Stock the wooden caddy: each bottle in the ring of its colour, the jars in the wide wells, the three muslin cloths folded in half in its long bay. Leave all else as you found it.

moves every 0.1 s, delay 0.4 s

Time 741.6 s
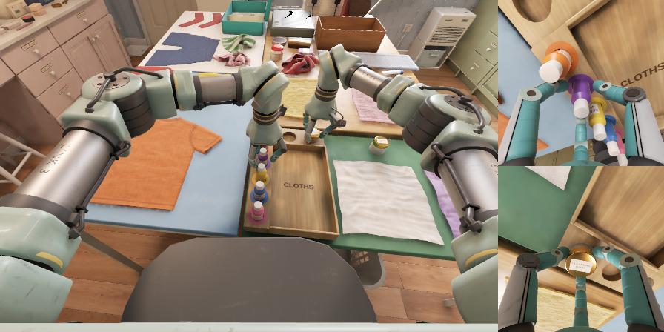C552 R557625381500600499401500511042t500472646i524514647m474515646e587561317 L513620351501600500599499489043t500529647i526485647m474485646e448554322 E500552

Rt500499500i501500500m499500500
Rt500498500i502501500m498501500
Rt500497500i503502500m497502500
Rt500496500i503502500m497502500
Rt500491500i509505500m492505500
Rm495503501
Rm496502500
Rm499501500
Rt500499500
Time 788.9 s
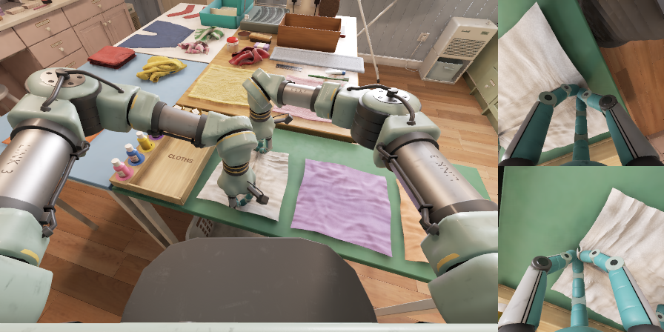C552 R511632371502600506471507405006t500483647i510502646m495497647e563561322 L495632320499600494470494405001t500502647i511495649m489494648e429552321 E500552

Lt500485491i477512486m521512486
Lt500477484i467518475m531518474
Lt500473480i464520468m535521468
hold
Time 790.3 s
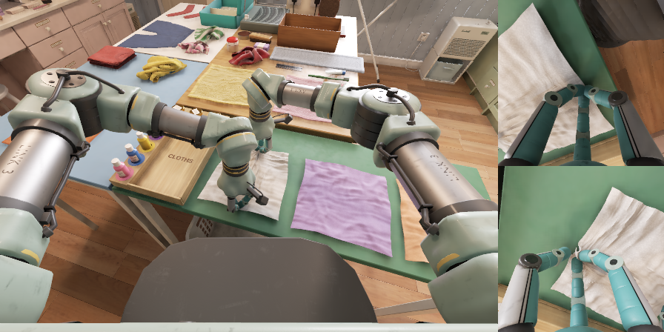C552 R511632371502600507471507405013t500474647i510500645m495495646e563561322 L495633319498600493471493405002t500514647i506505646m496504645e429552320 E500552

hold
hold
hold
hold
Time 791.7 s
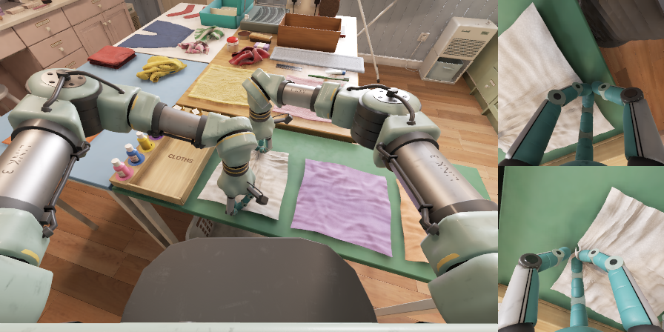C552 R511632371502600507471507405013t500474647i510500645m495495646e563561322 L495633320498600493471493405018t500526647i505513642m496511642e429552320 E500552

hold
Li501497500m499498500
Li500499500
hold
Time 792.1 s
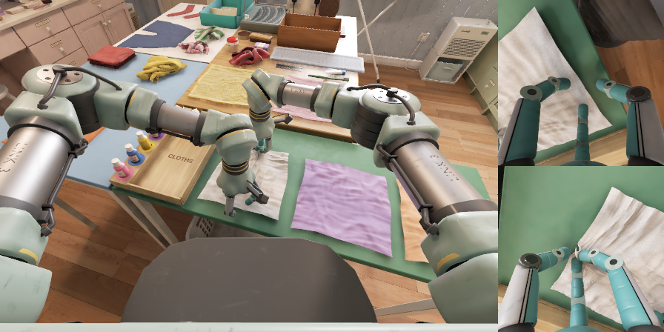C552 R511632371502600507471507405013t500474647i510500645m495495646e563561322 L495631319498600493471493405053t500537647i530487647m470486647e429550320 E500552

hold
Li499500500m501500500
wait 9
L499501496
L499504494
L499505493
L499505495
L500504497
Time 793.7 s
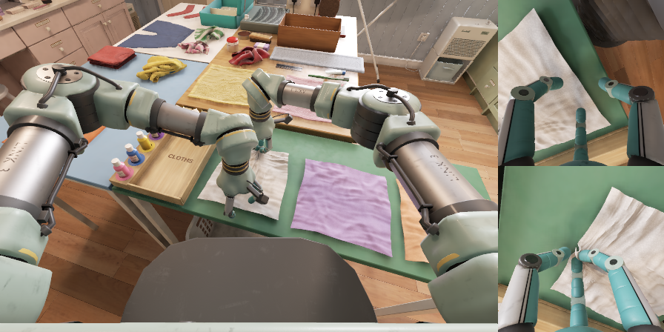C552 R511632371502600507471507405013t500474647i510500645m495495646e563561322 L494630319498600493471493405062t500539647i534480647m466480647e429550320 E500552

L500503499
R500499497
R499499495
R499499494
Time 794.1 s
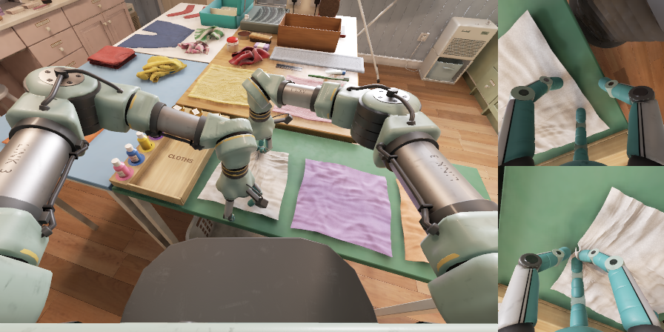C552 R511632371502600507471507405013t500474647i510500645m495495646e563561322 L494632317498600493471493405062t500539647i534480647m466480647e429551320 E500552

R499499493
hold
hold
hold
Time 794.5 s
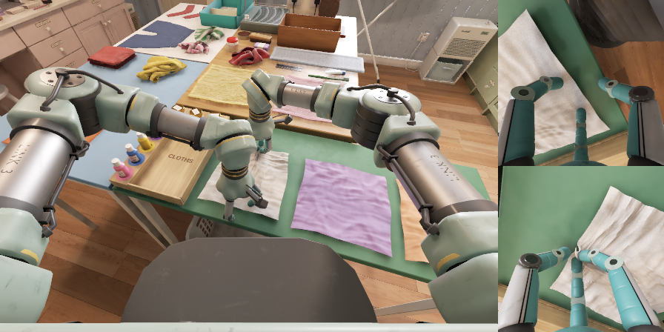C552 R511632370502600507471507405013t500474647i510500645m495495646e563561322 L494632317498600494471493405062t500539647i534481646m466481647e429551321 E500552

hold
Li491505500m509505500
Li491505501m509505501
Li491505501m510505501
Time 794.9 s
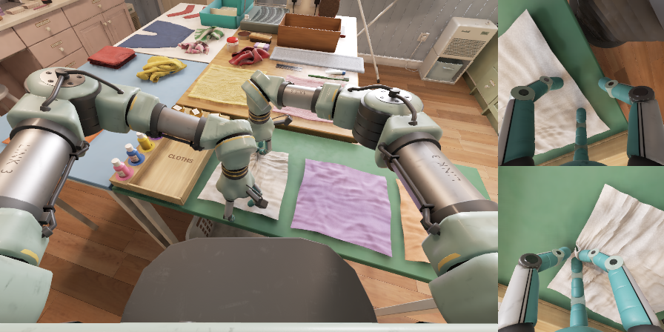C552 R510632369502600507471507405013t500474647i510500645m495495646e564561322 L494632317498600494471493405062t500539647i534481646m466481647e429551321 E500552

Li490505500m511505500
R500498498 Lm512506499
hold
hold
hold
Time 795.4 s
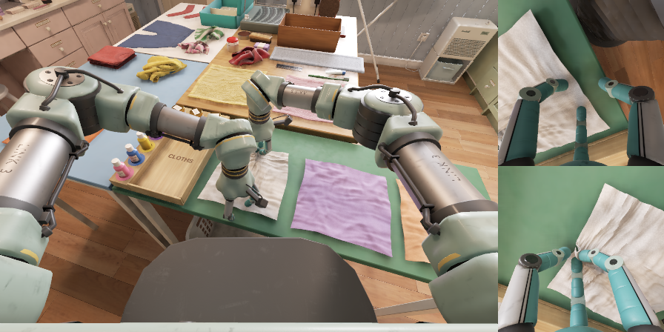C552 R510633369502600507471507405013t500474647i510500645m495495646e564561322 L494632318497600494471494405054t500539647i526485647m468483648e429551320 E500552

hold
L501500497i514492500m494495498
L501499497m492494498
L501499497m491494497
Li508496500m493496498
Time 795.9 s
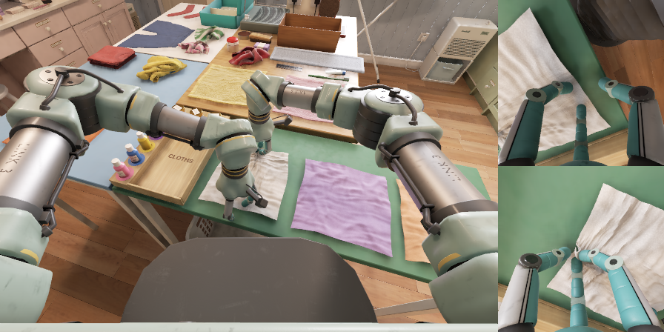C552 R510632369502600507471507405013t500474647i510500645m495495646e564561322 L494632318497600494471494405046t500539647i520489647m472485648e429551320 E500552

Li505497500m499500500
Li504498500
Li503498500m502502501
Lm502501501
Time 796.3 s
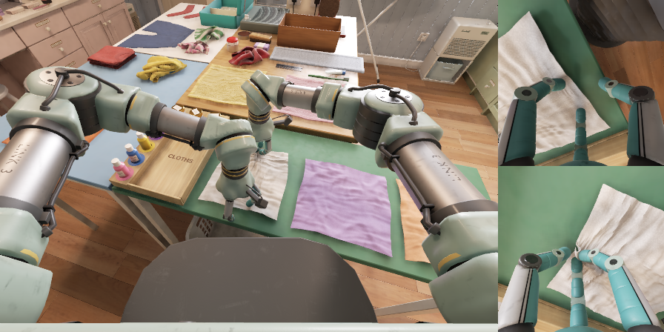C552 R510632369502600507471507405013t500474647i510500645m495495646e564561322 L494632317497600494471493405061t500539647i532482647m465479646e429551320 E500552

hold
L500500499i501500500
Li500500499
Li499500500
hold
Li499501501
hold
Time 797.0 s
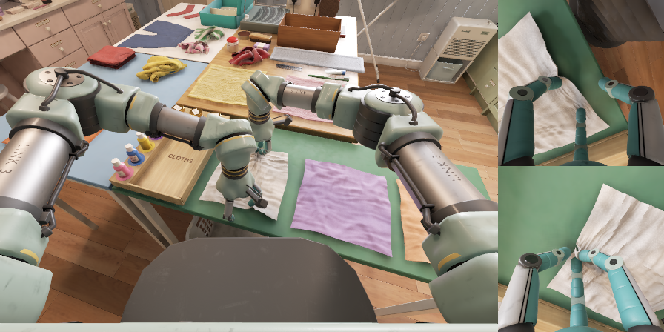C552 R510632369502600507471507405013t500474647i510500645m495495646e564561322 L494632317498600493471493405064t500539647i536479646m466480647e429551320 E500552

Li499501500
hold
Li498501500
Li491505500m509505500
Li490506500m510506500
Li490506500m511506500
Li492504500m509505500
L501500498m507504499
hold
Lm504502499
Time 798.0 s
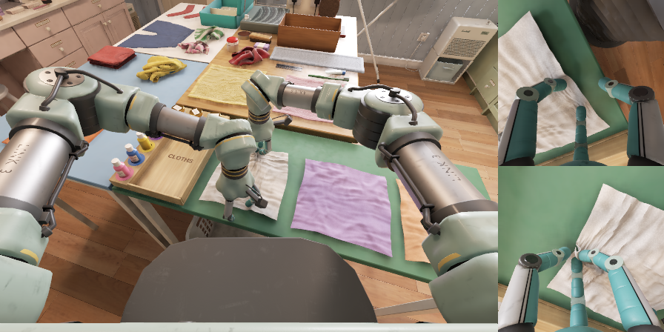C552 R510632369502600507471507405013t500474647i510500645m495495646e564561322 L494632317498600494471493405053t500539647i528484647m471484647e429551320 E500552

hold
Li500501500
hold
hold
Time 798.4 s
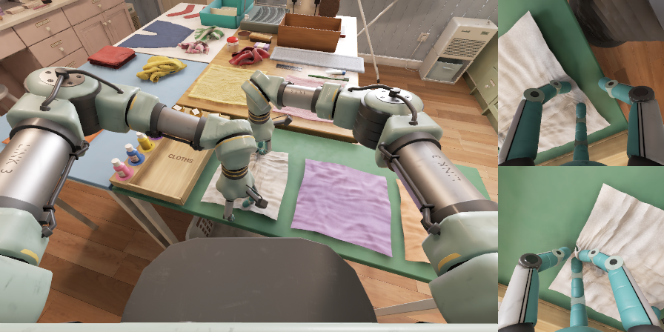C552 R510632369502600507471507405013t500474647i510500645m495495646e564561322 L494632317498600494471493405045t500539647i522487647m477487647e429551320 E500552

L500499501
L501499502500500501500
L502499504
L502500504501500501500
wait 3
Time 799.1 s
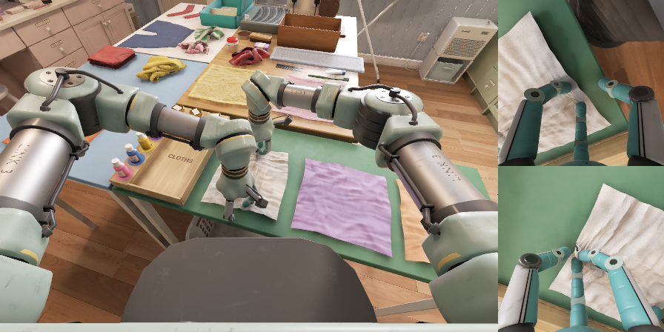C552 R510632369502600507471507405013t500474647i510500645m495495646e564561322 L494632318498600493471493405043t500539647i521488647m478488647e429551320 E500552

hold
Li492503501
hold
Li492503501
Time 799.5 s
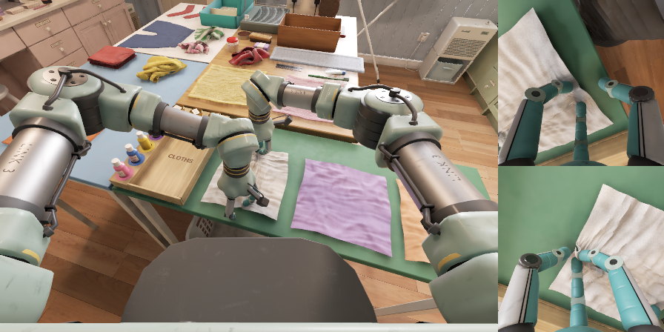C552 R510632369502600507471507405013t500474647i510500645m495495646e564561322 L495633319497600494471493405042t500539647i521490646m479488647e430551321 E500552

Li491503499
hold
hold
hold
hold
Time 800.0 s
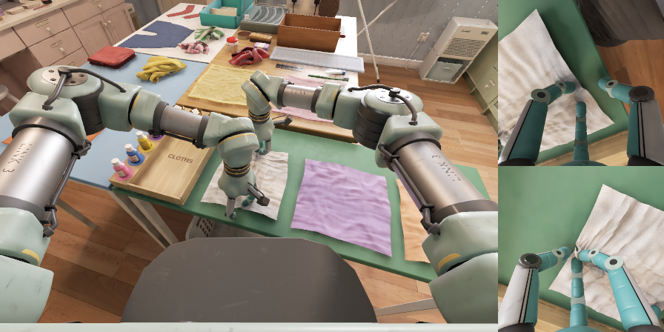C552 R510632369502600507471507405013t500474647i510500645m495495646e564561322 L495632319497600494471494405039t500539647i518492648m479488647e430551321 E500552

hold
hold
hold
Li493504497m507504501
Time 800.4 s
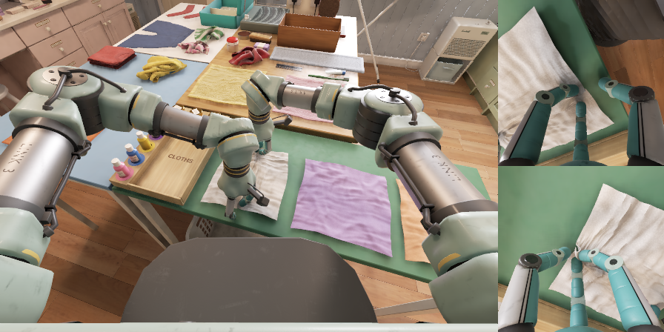C552 R510632369502600507471507405013t500474647i510500645m495495646e564561322 L495633319497600494471494405035t500539647i511494647m479488647e430551321 E500552

hold
L500499499m508505501
Li497501499m510506498
Lm511507497
Lm512507496
Lm509505497
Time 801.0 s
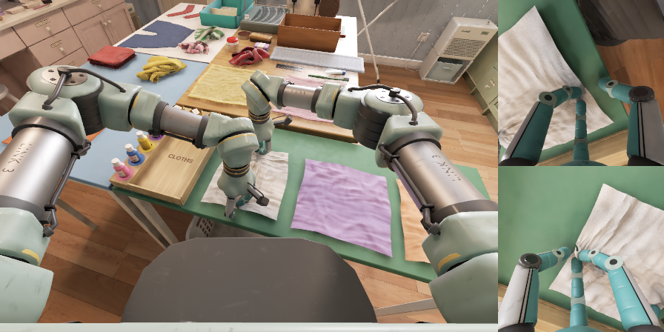C552 R510632369502600507471507405013t500474647i510500645m495495646e564561322 L494632319497600495471494405029t500539647i506497645m481489648e430551321 E500552

hold
hold
R500498499 L500498499
R500497499 L500497499
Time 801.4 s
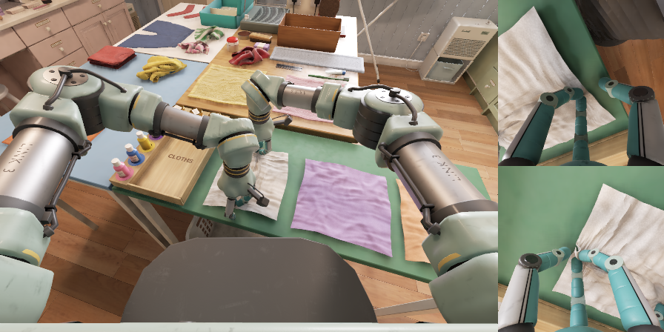C552 R510632369502600507471507405013t500474647i510500645m495495646e564561322 L494633319497600494471493405020t500539647i504498644m491495646e430551321 E500552

R500495499 L500495499
R500493499 L500494499
R500492499 L500492499
R501491499 L500491499
R501490499 L500490499
R500489499 L500490499
